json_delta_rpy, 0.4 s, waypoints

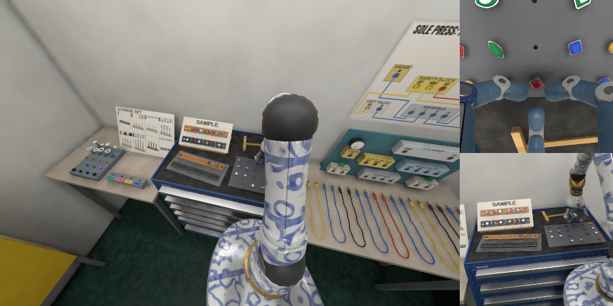R 467 -126 1005, 0 0 -100, 82 57 0, 21, tips 0 -19 133, 16 9 132, -16 9 132. Base. Camera 18 138 1605, 66 -11 -74, -17 -99 0

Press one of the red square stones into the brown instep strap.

{"arm": {"position": {"x": 0.3, "y": 0.3, "z": -25.8}, "rotation": {"roll": -0.5, "pitch": 0.1, "yaw": -0.5}, "thumb": {"thumb_x": 0.0, "thumb_y": 0.4, "thumb_z": -0.2}, "index": {"index_x": 0.2, "index_y": 0.2, "index_z": 0.2}, "middle": {"middle_x": -0.5, "middle_y": -0.2, "middle_z": 0.2}}, "base": {"forward": 0.1, "left": -0.2, "turn_left": 0.0}}
